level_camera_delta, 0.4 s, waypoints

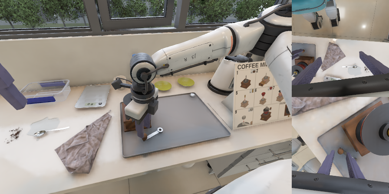R -8 386 265, 0 100 0, 48 0 88, 40. L -291 136 125, 0 100 0, -91 0 -41, 128. Base. Camera 467, 0 64 77, 100 0 0

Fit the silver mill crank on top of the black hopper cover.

R501504500500500500500 L500500500 B500500500
